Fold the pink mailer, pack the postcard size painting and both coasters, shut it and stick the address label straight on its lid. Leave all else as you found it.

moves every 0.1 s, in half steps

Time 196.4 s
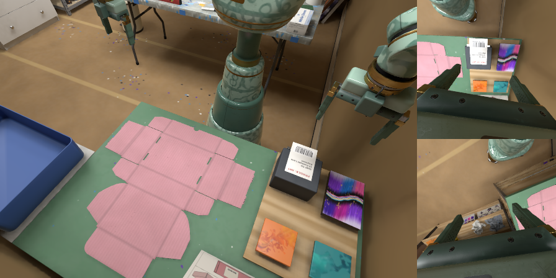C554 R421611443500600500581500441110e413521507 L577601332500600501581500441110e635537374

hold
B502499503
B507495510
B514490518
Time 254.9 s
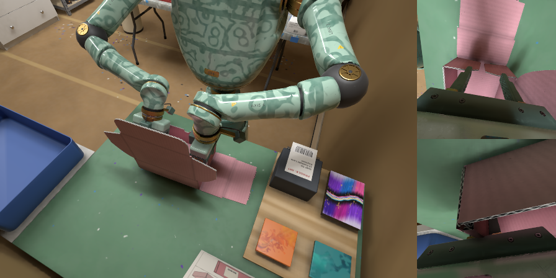C554 R449662353480585451592499462010e405600425 L498649338499600498461497408063e569579343

R498532498498500504512 L506522503504500498488
R494534499501500510500 L514500501504498498500
R490534501501502516500 L528478499502496498477
R490534499499504514500 L547476486494496501500
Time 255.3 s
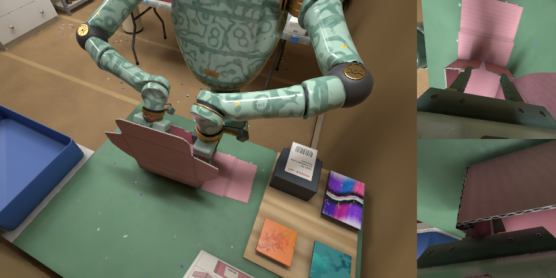C554 R449662354477585453593505463022e406600424 L502647338500600499463499407065e572578343

R494534497495502508496 L558496475488498505500
R499530494492502499500 L546536478
R503526494490504495489 L519564488496500502500
R501524494 L482560502
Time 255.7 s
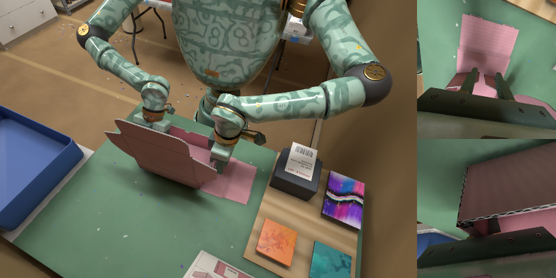C554 R449662354480586453593501463010e406600424 L511653335497600492463492407040e582581345

L452540516500500500510e452518498
R496524496491502505500 L436520524500500500500
R496524496491502505497 L432506524500500500535
L436502524500500500500
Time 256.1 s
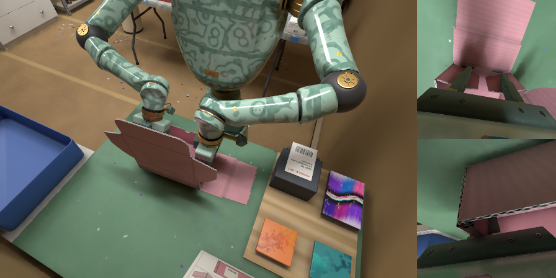C554 R449662354480586453593501462009e406600424 L499658340497600492463492407079e570584344

L442500521500500502531
L452500518
L467502511500500500500
L479502506
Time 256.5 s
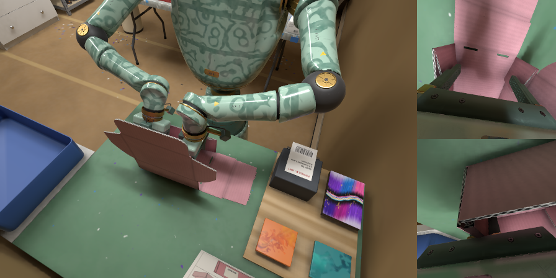C554 R449662354480586453593501462009e406600424 L489658343497600491464491407109e560584344

hold
hold
L494502503502502502490
L504502498502502502490
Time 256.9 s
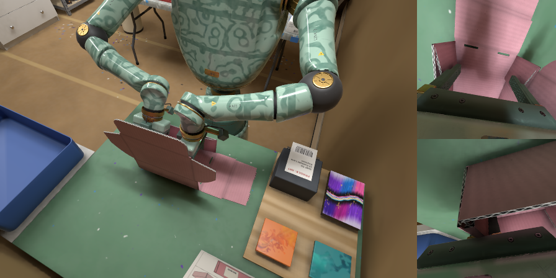C554 R449662354480586453593501462009e406600424 L489658343498600492464491407107e560585344

L523502490500502502490
L554502475500500500490
L577502467502500500490
L592502464506500499460
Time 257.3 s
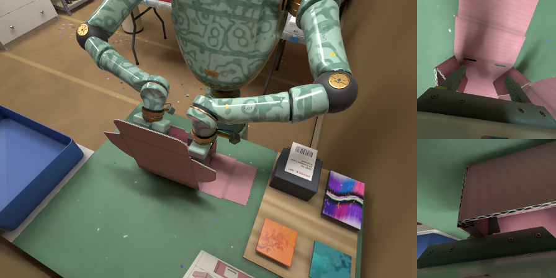C554 R449662354480586453593501462009e406600424 L498658340497600492463491407087e570584344

L602504465510498495460
L610504464511494495460
L610504464508488497460
L610508462506478497482
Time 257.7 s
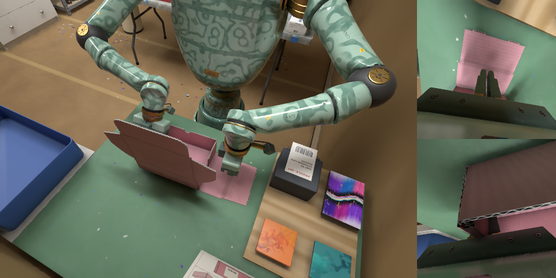C554 R449662354480586453593501462009e406600424 L521658333499600498468498405004e590582347

L608514462504472498500
L583528469502474498500
L556540477500480498500
L525542488500488500500
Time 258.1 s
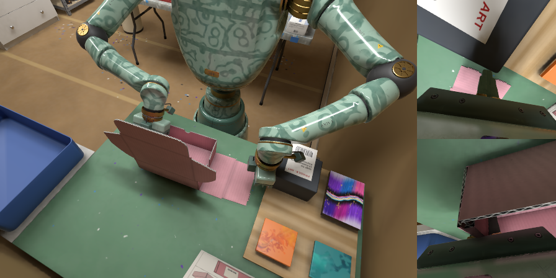C554 R449662354480586453593501462009e406600424 L540663327500600500485500401000e602582352

L507534495500496500500
L500520498
hold
hold
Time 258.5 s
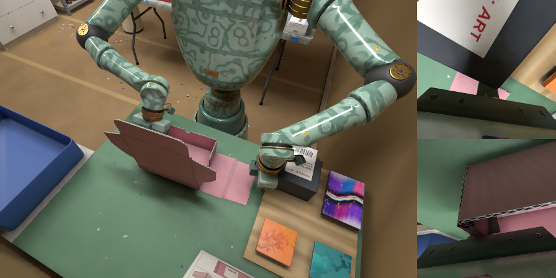C554 R449662353480586453593501462009e406600424 L540666326500600500488500401000e602583352

L482510502500502500500
L467508507
L467508507
hold
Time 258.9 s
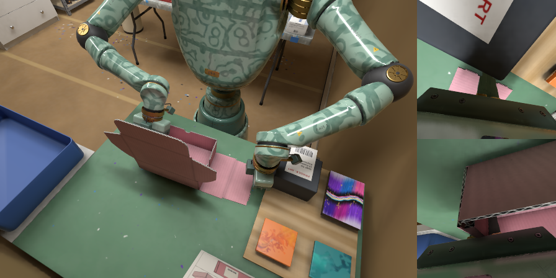C554 R449662353480586453593501462009e406600424 L538666327501600500487500401000e600584351

L486504501
L488498501
L486490501
L486482501
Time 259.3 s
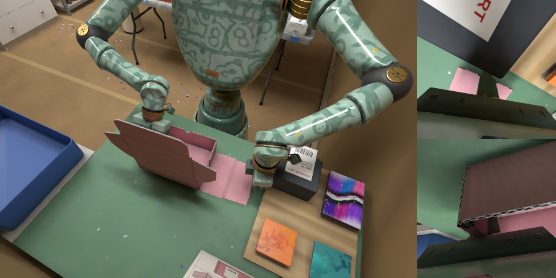C554 R449662353480586453593501462009e405600425 L538666327501600500487500401000e600584351

L486484503
hold
hold
hold
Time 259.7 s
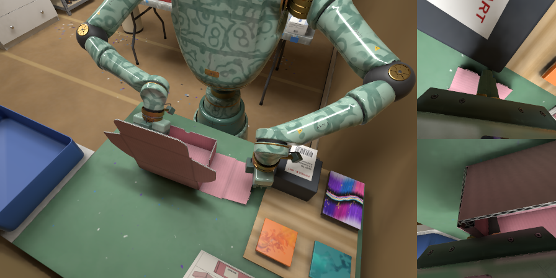C554 R449662353480586453593501462009e406600425 L538664327501600499487499401000e600583351

L498502498
L509508495
L509516493
L502522496
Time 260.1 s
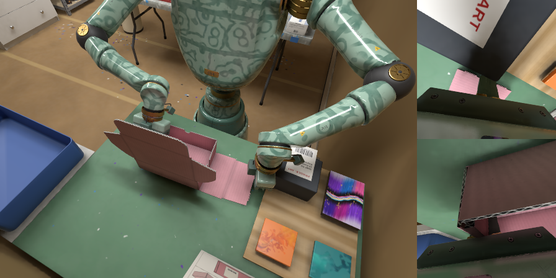C554 R449662353480586453593501462009e406600424 L539666326500600500487500401000e601583352

L490514501
L484506505
L481506506
L483502507
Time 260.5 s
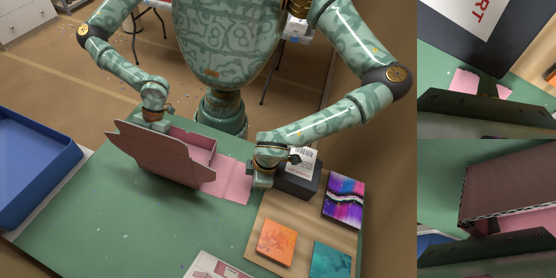C554 R449662353480586453593501462009e406600424 L538666327501600499487499401000e600584351

L484492505
L483480507
L479470508e497480494
L475466508
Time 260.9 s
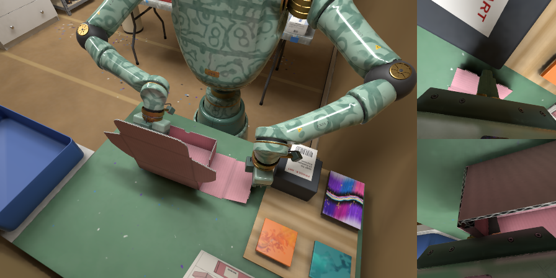C554 R449662353480586453593501462009e405600425 L537662327502600499487499401000e600582351

L471468511
L467470513
L463474515
L458480516
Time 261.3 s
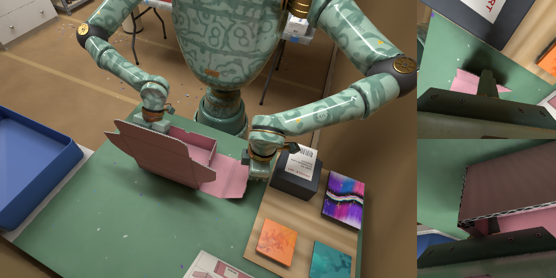C554 R449662353480586453593501462009e406600425 L533654329501600499487499401000e598578349

L452488520
L452498520
L456504516
L461504515
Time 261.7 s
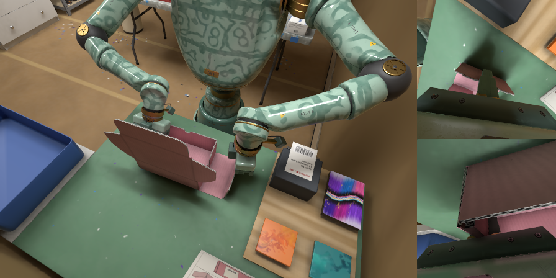C554 R449662353480586453593501462009e406600425 L524653333500600500487500401000e592578347

L465514513
L475526508
L496538500
L515548491
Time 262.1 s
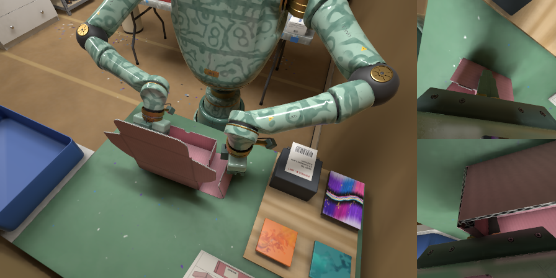C554 R449662353480586453593501462009e406600424 L521659334500600500487500401000e588581346

L519550490
L509542495
L496526500
L490512503
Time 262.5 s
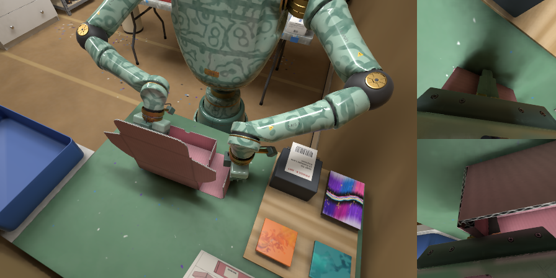C554 R449662353480586453593501462009e406600425 L522666333500600500487500401000e588585347

L488506501
L488504503
L488498503
L488490503
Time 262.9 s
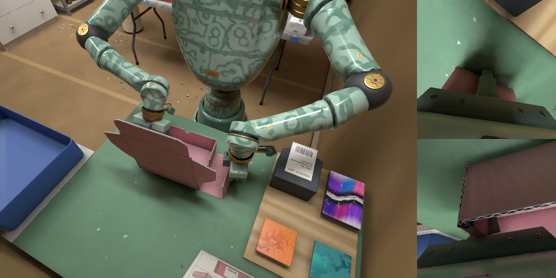C554 R449662353480586453593501462009e406600425 L522666333501600499487500401000e588585347

L488480503
L484470505
L479466506
L475464508
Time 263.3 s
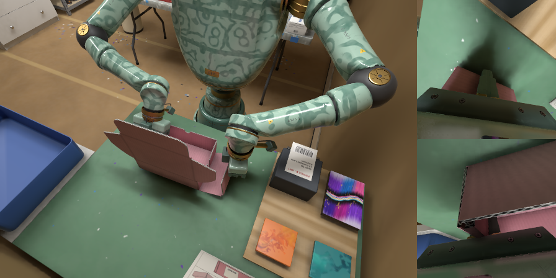C554 R449662353480586453593501462009e406600425 L521660334502600499487499401000e588583346

L471464511
L465466513
L456476516
L450486520
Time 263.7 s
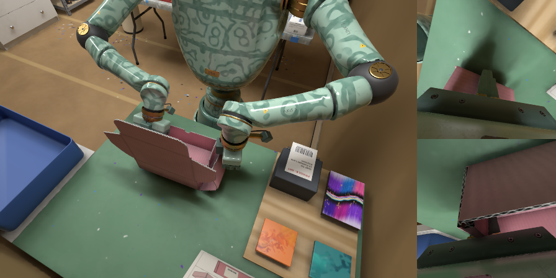C554 R449662353480586453593501462009e406600425 L516651336502600499487499401000e585579345

L444498521
L442510523
L450522520
L463532515
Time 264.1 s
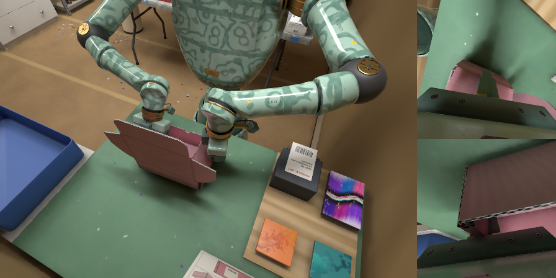C554 R449662353480586453593501462009e406600424 L506647340500600499487499401000e577577343

L481538506
hold
hold
hold
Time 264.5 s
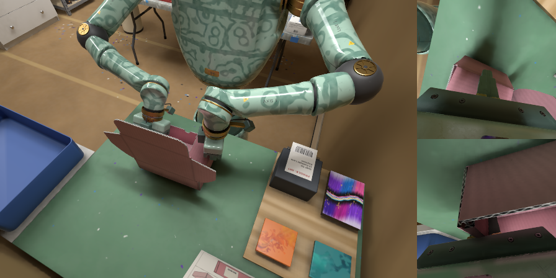C554 R449662353480586453593501462009e406600424 L504647340498600500486499401000e575577343

L509520495499482508510
L515500489496462522528
L519484490498442540500
L517472489501428554523
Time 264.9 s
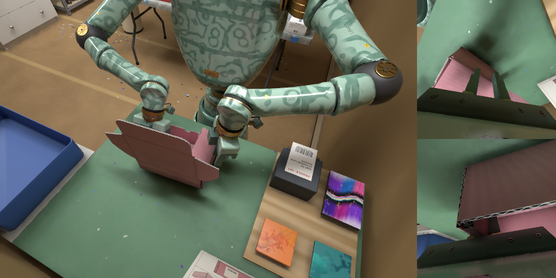C554 R450662353481586452593500464009e405600425 L507645338478597494520498402043e587578345

L514478477506418563500
L515496471516416566517
L513514469526418567500
L509526469532422567509
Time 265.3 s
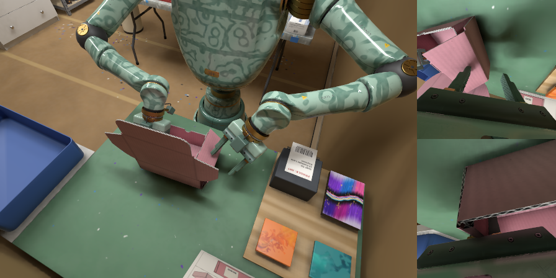C554 R450662353481586452593500464009e405600425 L510645333442579480567532433077e609584356

L501536472536430564500
L492540477537440556496
L481534486529460537500
L472526495516478522487
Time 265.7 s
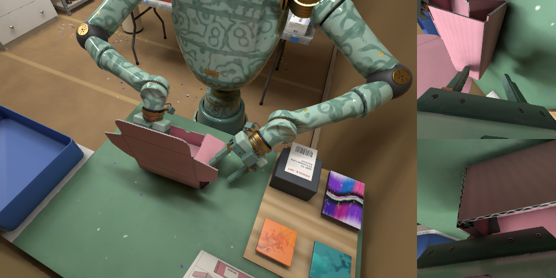C554 R450662353481586452593501463009e406600425 L507651330426561472567568471061e614594364

L472510499
L478496502502496500490
L478486504
L473484506500500498495e485502489
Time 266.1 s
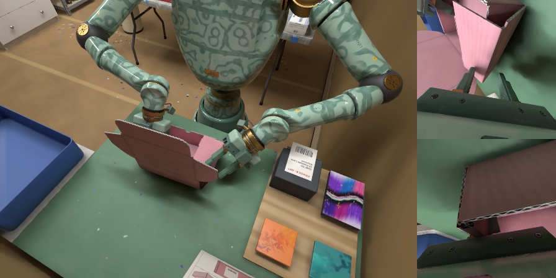C554 R450662353481586452593501463009e406600424 L503649331426560471567570474045e612598365

L471488507e481504488
L471494507
L471500507
L475504508498500498500
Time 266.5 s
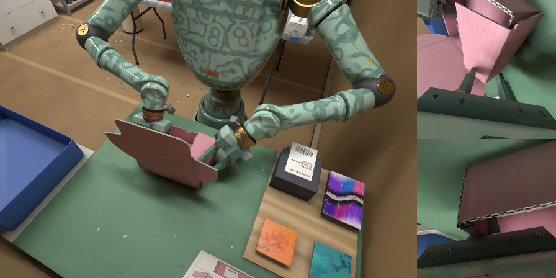C554 R450662353480586452593501463009e406600424 L497648333426561471567569474045e607600363

L479508506492500481500
L486510505485500463500
L490514501480500450500
L490516501481500448500
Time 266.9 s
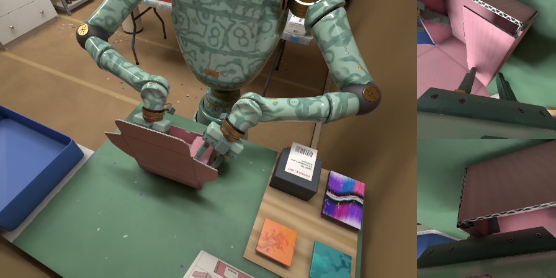C554 R450662353480586453593501463009e406600424 L494649334445575463583544467045e598602359

L494518499482500452500
L496522500484500456494e430504478
L498524498486500461500
L498526498489500467493
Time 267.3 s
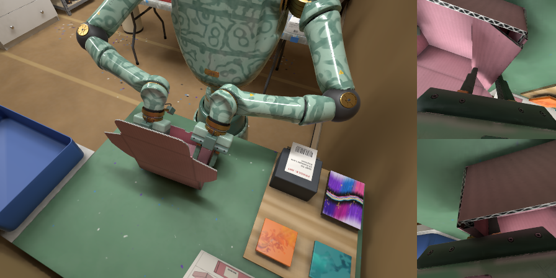C554 R449662353480586453593501462009e406600424 L495653334471583452592512464034e584603354

L502530496490500475500
L502532498494500481490
L506530497
L504534498502502498490
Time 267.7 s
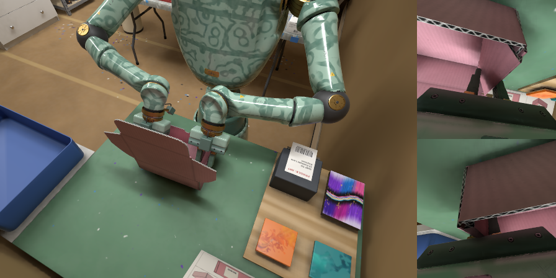C554 R449662353480586453593501462009e406600424 L496657333480583448593500463021e578605354

L510534497
L508534497504500498491
L509528495
L502528498
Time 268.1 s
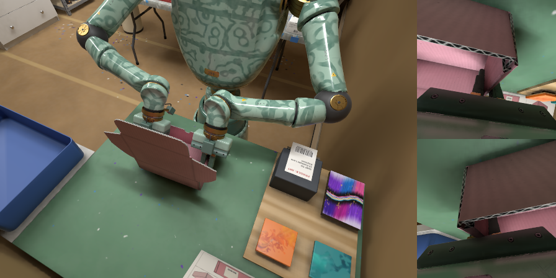C554 R449662353480586453593501462009e406600424 L497660333480583448593500463010e580606355

L502524498
L500522498
L500526498
L500528498
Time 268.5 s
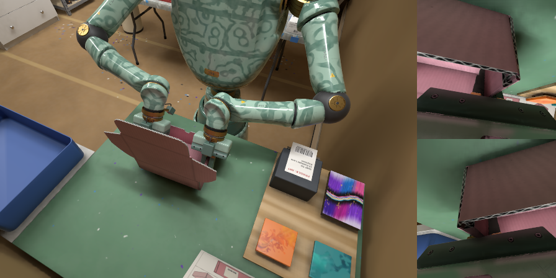C554 R449662353480586453593501462009e406600424 L497662333480583449593500463010e580607355

L502534498
L502538498
hold
L500534496
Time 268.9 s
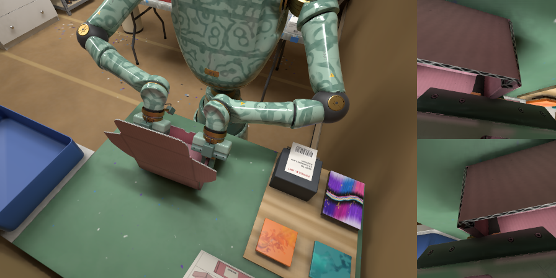C554 R449662353480586453593501462009e406600424 L497663333481585451593500463010e579607355

hold
hold
R499512494492500503521 L505532492492500495512
R501494494492498501526 L509534491491500489500
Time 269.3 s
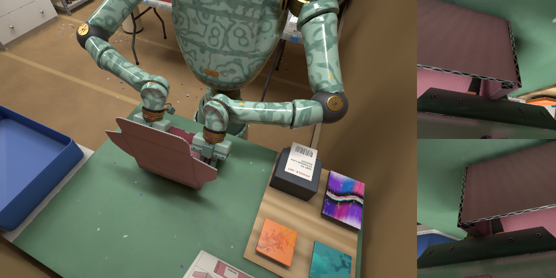C554 R450662353481586452593500463032e406600424 L498664333483585450593497463022e579607355

R507458509e484482505 L507534493491500491500
R512422525494498503505e476466504 L505530492492500499508
R513404537498492502500e471458507 L499516494495500508500e508500503
R507410539500482502500e467454513 L496492498499498512506e514492497
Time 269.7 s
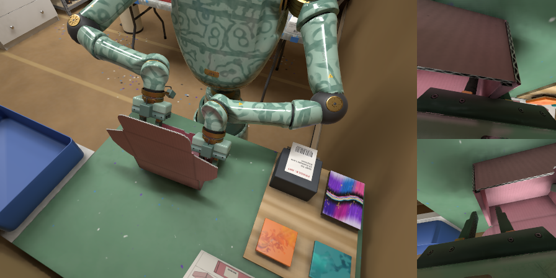C554 R452646360483584449595500467040e401594425 L498664334483586452593497463036e578607355

R497438530504462502500e459458530 L501452508507498507500e513476487
R486468523508444503500 L510410523520500498517e508454475
R478484520508432503500 L534394527531502489500
R478490520508428503500 L561404518536502483529
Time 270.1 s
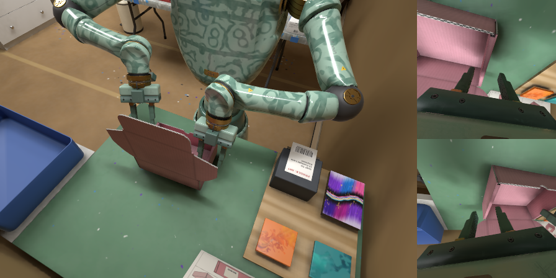C554 R449639364502586450599503510040e392586435 L503646338487594467593500463068e581598350

R480492516510428505500 L595434499538502483500
R478492516510426505500 L622464483538502483521
R480492516510426503500 L637482474533504485500
R478490516508426503500 L639488472529504489507
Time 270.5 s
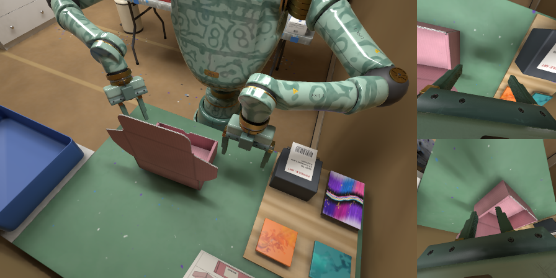C554 R444637368524590464580503559040e386580443 L528638334497600491592500460110e598585351

R478492516508426505500 L635494472521502492500
R478492516508428505500 L639500469513502493500
R485494515508440503500 L637504468506504497500
R487496513506452503500 L638508466
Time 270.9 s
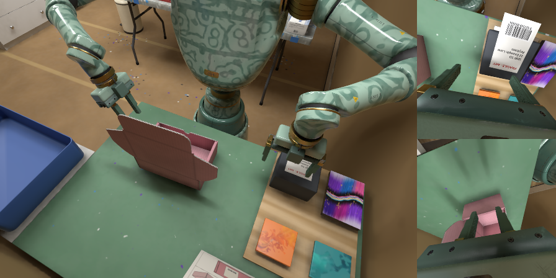C554 R440636371535592483544500590040e385577444 L557638327499600500591501458110e618579362

R493498507504472502500 L635508468502502498500
L633508468500504498500
R500502502500500500500 L633510468
R500502502 L629510468500502500500
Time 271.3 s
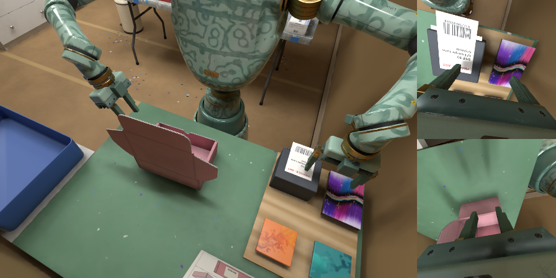C554 R439636372535593486536500593040e386577443 L586640320500600500590500456110e631571374

L609506474500502500500
L586506480
R500500500 L547504490498502498500
L516500497
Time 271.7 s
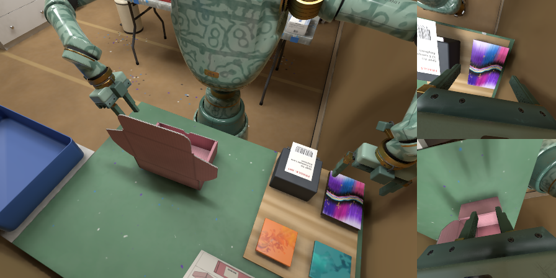C554 R439636371535593486536500593040e386577443 L601641317500600500589500455110e634568379

hold
hold
hold
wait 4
R500500502 L500500504
